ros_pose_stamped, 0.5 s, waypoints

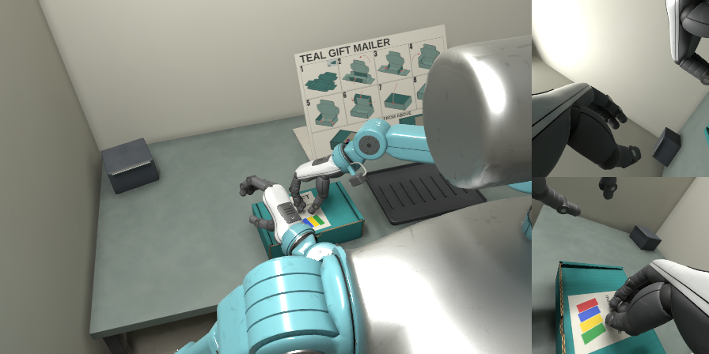R 505 155 926, -17 19 -97, 51 85 8, 8, tips 15 35 124, 21 58 125, 4 58 125. L 437 273 1020, 61 59 -53, -62 -7 -79, 40, tips 15 -19 124, 21 -74 125, 4 -75 125. Base. Camera -204 261 1666, 74 -2 -67, -10 -99 -7
right_pose: {position: {x: 0.5054, y: 0.1549, z: 0.9257}, orientation: {x: -0.261, y: -0.957, z: -0.070, w: 0.107}}
right_gripper: {position: 0.0084}
right_thumb: {thumb_x: 0.0152, thumb_y: 0.0350, thumb_z: 0.1244}
right_index: {index_x: 0.0213, index_y: 0.0584, index_z: 0.1252}
right_middle: {middle_x: 0.0043, middle_y: 0.0583, middle_z: 0.1247}
left_pose: {position: {x: 0.4367, y: 0.2735, z: 1.0202}, orientation: {x: -0.724, y: 0.489, z: -0.097, w: 0.476}}
left_gripper: {position: 0.0399}
left_thumb: {thumb_x: 0.0151, thumb_y: -0.0193, thumb_z: 0.1243}
left_index: {index_x: 0.0209, index_y: -0.0738, index_z: 0.1251}
left_middle: {middle_x: 0.0038, middle_y: -0.0746, middle_z: 0.1248}
base: {forward: 0.0000, left: 0.0000, turn_left: 0.000}

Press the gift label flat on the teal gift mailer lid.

right_pose: {position: {x: 0.4772, y: 0.1487, z: 0.9348}, orientation: {x: -0.261, y: -0.957, z: -0.067, w: 0.109}}
right_gripper: {position: 0.0087}
right_thumb: {thumb_x: 0.0153, thumb_y: 0.0351, thumb_z: 0.1241}
right_index: {index_x: 0.0207, index_y: 0.0579, index_z: 0.1257}
right_middle: {middle_x: 0.0042, middle_y: 0.0588, middle_z: 0.1250}
left_pose: {position: {x: 0.4369, y: 0.2739, z: 1.0194}, orientation: {x: -0.724, y: 0.488, z: -0.097, w: 0.477}}
left_gripper: {position: 0.0400}
left_thumb: {thumb_x: 0.0153, thumb_y: -0.0198, thumb_z: 0.1243}
left_index: {index_x: 0.0208, index_y: -0.0738, index_z: 0.1250}
left_middle: {middle_x: 0.0038, middle_y: -0.0747, middle_z: 0.1248}
base: {forward: 0.0001, left: -0.0001, turn_left: 0.000}
